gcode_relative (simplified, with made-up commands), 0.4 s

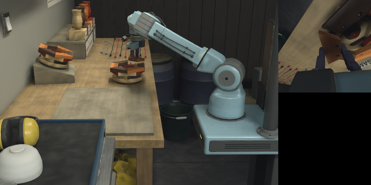R 438 -496 107, 1 -1 -100, 50 87 -1, 37. Camera 429 1436 603, 0 -94 -34, -100 0 0

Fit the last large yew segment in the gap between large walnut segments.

G91 G1 X0.8 Y0.5 Z-2.4 A0.0 B0.0 C0.0 S0.0
